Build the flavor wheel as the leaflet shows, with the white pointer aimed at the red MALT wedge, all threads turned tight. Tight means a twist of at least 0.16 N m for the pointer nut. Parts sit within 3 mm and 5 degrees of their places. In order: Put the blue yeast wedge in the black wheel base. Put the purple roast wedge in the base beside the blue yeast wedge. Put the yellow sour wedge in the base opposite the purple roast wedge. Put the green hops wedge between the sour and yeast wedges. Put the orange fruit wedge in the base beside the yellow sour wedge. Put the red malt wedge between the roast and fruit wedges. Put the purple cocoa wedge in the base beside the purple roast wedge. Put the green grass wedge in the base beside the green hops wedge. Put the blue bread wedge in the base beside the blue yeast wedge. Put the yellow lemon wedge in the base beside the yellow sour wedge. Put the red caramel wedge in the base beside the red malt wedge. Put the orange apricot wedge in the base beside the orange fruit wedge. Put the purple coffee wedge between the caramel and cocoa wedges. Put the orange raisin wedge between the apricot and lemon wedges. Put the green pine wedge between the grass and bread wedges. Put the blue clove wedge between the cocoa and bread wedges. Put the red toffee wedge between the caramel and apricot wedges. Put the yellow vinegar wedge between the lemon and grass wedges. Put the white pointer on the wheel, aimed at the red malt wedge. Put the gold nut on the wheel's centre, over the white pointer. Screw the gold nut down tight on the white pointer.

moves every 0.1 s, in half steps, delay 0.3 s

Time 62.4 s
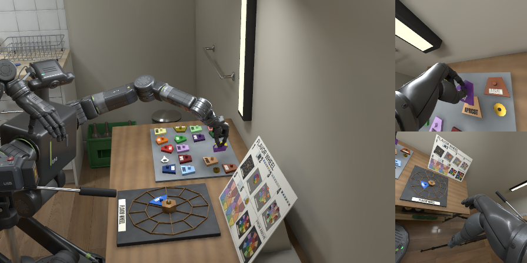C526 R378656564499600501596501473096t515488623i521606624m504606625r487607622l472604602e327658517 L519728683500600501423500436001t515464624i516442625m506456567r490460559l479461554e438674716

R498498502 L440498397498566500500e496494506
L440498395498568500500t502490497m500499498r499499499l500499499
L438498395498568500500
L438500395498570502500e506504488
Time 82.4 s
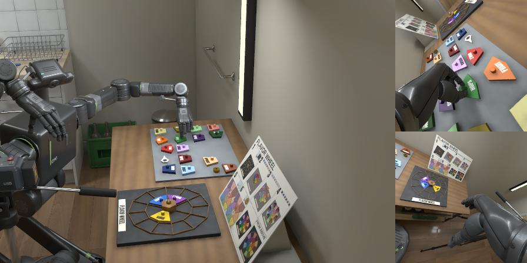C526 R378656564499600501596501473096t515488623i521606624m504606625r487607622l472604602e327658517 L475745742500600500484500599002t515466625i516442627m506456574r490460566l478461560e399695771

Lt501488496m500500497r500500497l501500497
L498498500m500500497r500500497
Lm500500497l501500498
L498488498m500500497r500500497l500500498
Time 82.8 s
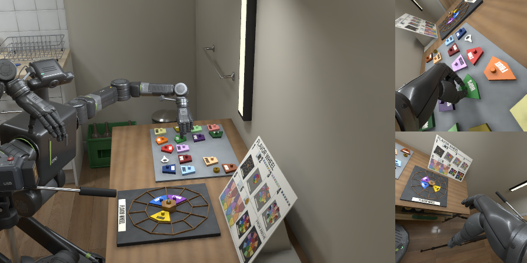C526 R378656564499600501596501473096t515488623i521606624m504606625r487607622l472604602e327658517 L475745742500600500484500599001t515466624i516443626m506456571r490460563l479461557e399695771

L500474498
L500452490m500500497r500499497l500500498
L497434474
L493426442m500500497l500499498
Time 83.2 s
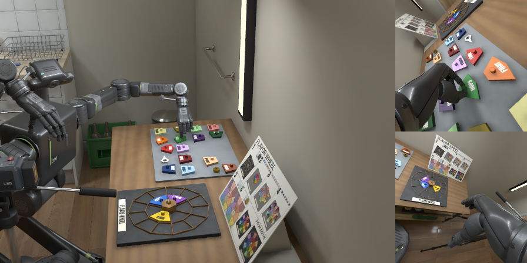C526 R378656564499600501596501473096t515488623i521606624m504606625r487607622l472604602e327658517 L475743742500600500484500599001t515465624i516443625m507456567r490460559l479461554e399695771

L488432406
L485450380m500499498r500499499l500499499
L485472366e520492490
L483490362e530490483
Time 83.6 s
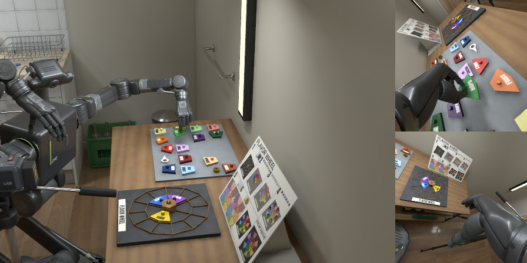C526 R378656564499600501596501473096t515488623i521606624m504606625r487607622l472604602e327658517 L474732735500600500484500599001t515465624i516443625m507456565r490459557l478460552e399694771

L483498360r499499499l500499499e538490477
L483498360498500500500e541492473
L483498364e547490467
L483498364e553488459
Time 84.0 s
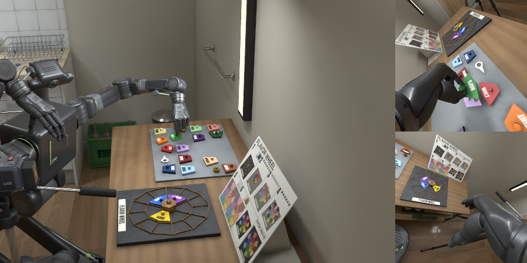C526 R378656564499600501596501473096t515488623i521606624m504606625r487607622l472604602e327658517 L471727705500600501484499599002t515465624i516443625m507455563r490458556l478459551e405692767

L483498362
L483498362
L483500364
L483498364e564482425
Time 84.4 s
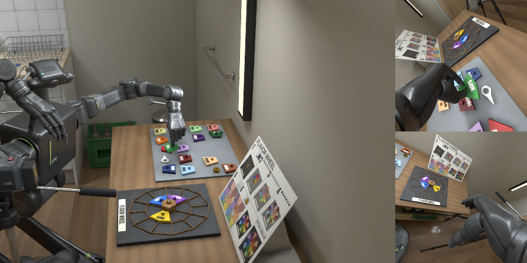C526 R378656564499600501596501473096t515488623i521606624m504606625r487607622l472604602e327658517 L468727682500600500484499599002t515465624i516443625m507455563r490458556l478458551e412690762

L483498364e562478417
L483496364e560478407
L483496364e556480399
L483498364e550484393
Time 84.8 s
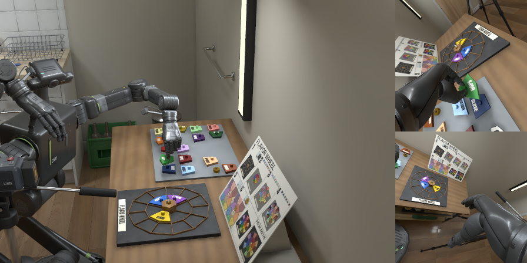C526 R378656564499600501596501473096t515488623i521606624m504606625r487607622l472604602e327658517 L464728652499600500485499599002t515465624i516443625m507455563r490458556l478458551e428687744

L483498364e542482389
L483498364e535484379
L483496366e525486379
L483496368e517492380
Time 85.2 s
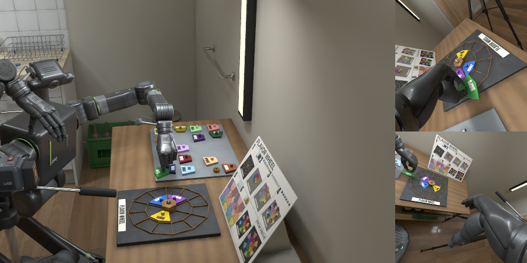C526 R378656564499600501596501473096t515488623i521606624m504606625r487607622l472604602e327658517 L461728628499600500485499599002t515465624i516443625m507455563r490458556l478458551e436684729

L483498378e509496382
L488508404e502500408
L493520438
L497530470
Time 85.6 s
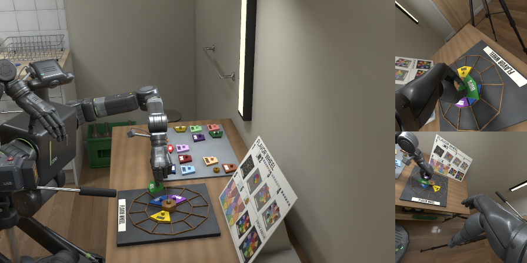C526 R378656564499600501596501473096t515488623i521606624m504606625r487607622l472604602e327658517 L457728598499600501485499599002t515465624i516443625m507455563r490458556l478458551e442681699

L500530492
L498520502
L498508504
hold
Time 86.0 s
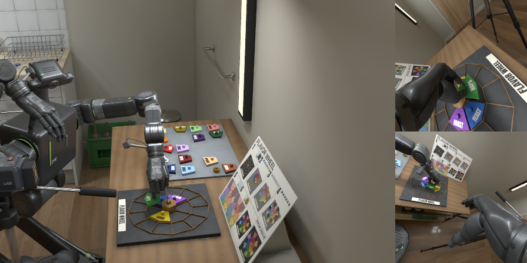C526 R378656564499600501596501473096t515488623i521606624m504606625r487607622l472604602e327658517 L457733589499600500485500599002t515465624i516443625m507455563r490458556l478458551e442683691

hold
hold
L502514506498498506500
L502530510498496510500
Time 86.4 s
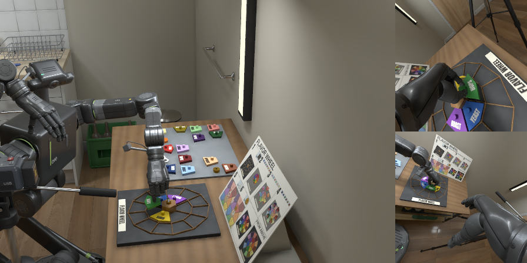C526 R378656564499600501596501473096t515488623i521606624m504606625r487607622l472604602e327658517 L456734590500600500485500599002t515465624i516443625m507455563r490458556l478458551e442684691

L504540510498498514500
L504534506498500512500
L506522504498500508500
L506510504t501491497i501509497r500499500
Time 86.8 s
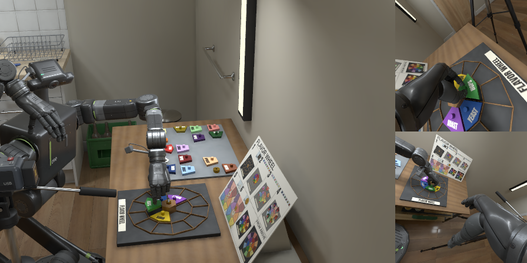C526 R378656564499600501596501473096t515488623i521606624m504606625r487607622l472604602e327658517 L457739591494600499483500599002t515465624i516443625m507455563r490458556l478458551e443688692

L500506502500500490500t500497499i500503499
L494508502502500480500t500501500i500499500r500501500e498476502
L492506502502500482500i500498500r500501500e498476502
Lt500502500i500498500
